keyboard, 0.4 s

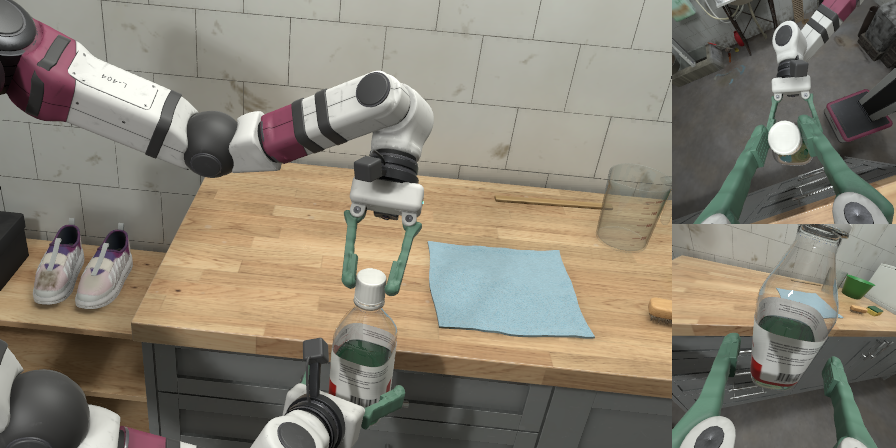R 69 650 682, 39 31 87, 91 0 -41, 100. L 79 508 713, -14 74 -66, -98 0 21, 35. Camera 757, 4 52 85, 100 -7 0

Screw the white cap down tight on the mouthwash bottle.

L> a12 f2 w87 q6 x35
